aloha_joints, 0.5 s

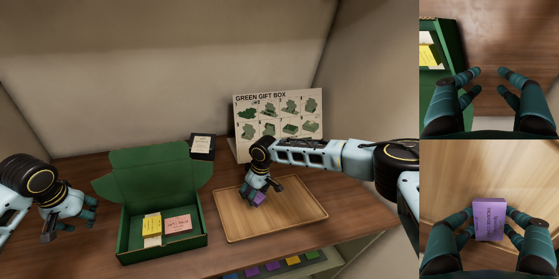R joints 87 43 -113 77 93 -64 -84, 533 -274 844, 0 0 -100, -47 88 0, 47, tips 18 -31 131, 19 32 131, -19 32 131, -19 -32 131. L joints 34 42 -28 109 50 -107 -55, 490 257 950, 17 0 -99, 0 100 0, 28, tips 19 22 131, 19 -22 131, -19 -22 131, -19 22 131. Torso joints 730. Base. Head -13 38. Camera 138 -19 1443, 77 -17 -61, -22 -98 0
[0.597, 0.731, -0.496, 1.899, 0.867, -1.861, -0.955, 0.25, 0.019, 0.022, 0.131, 0.019, -0.022, 0.131, -0.019, -0.022, 0.131, -0.019, 0.022, 0.131, 1.510, 0.754, -1.973, 1.350, 1.627, -1.124, -1.472, 0.42, 0.018, -0.031, 0.131, 0.019, 0.032, 0.131, -0.019, 0.032, 0.131, -0.019, -0.032, 0.131, 0.730, 0.000, 0.000, 0.000, -0.220, 0.659]

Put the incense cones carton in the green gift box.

[0.598, 0.732, -0.495, 1.901, 0.868, -1.863, -0.955, 0.25, 0.019, 0.022, 0.131, 0.019, -0.022, 0.132, -0.019, -0.021, 0.131, -0.019, 0.022, 0.131, 1.572, 0.791, -1.960, 1.430, 1.627, -1.181, -1.459, 0.26, 0.018, -0.016, 0.128, 0.019, 0.012, 0.126, -0.019, 0.010, 0.126, -0.019, -0.012, 0.126, 0.729, 0.000, 0.000, 0.000, -0.220, 0.659]
